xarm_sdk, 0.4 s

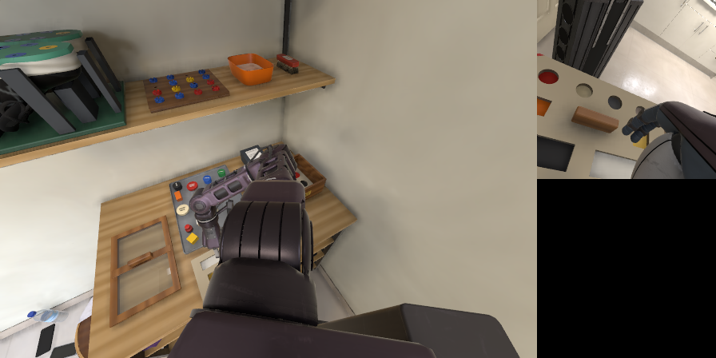R 262 -320 102, -1 -22 -98, -27 94 -21, 67, tips 13 -1 104, 20 79 105, 5 79 105, -9 34 55, -18 32 50. Base. Head -83 49. Camera 59 -81 753, 8 -65 -75, -99 -12 0
arm.set_servo_cartesian([261.7, -320.1, 101.7, -167.8, -3.8, -164.6])
arm.set_gripper_position(703)
arm.move_thumb(12.6, -0.5, 104.4)
arm.move_index(20.0, 78.6, 105.1)
arm.move_middle(5.3, 78.8, 104.9)
arm.move_ring(-8.6, 33.8, 55.4)
arm.move_little(-18.3, 32.3, 49.6)
base.move(0.0, 0.0, 0.0)
head.move(-83.0, 48.7)

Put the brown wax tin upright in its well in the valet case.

arm.set_servo_cartesian([346.0, -381.4, 117.2, -155.7, 3.0, -205.2])
arm.move_thumb(12.7, -0.5, 104.1)
arm.move_index(19.9, 78.6, 104.8)
arm.move_middle(5.2, 79.0, 104.9)
arm.move_ring(-8.7, 33.8, 55.4)
arm.move_little(-18.0, 32.4, 49.2)
base.move(0.1, 0.1, 0.0)
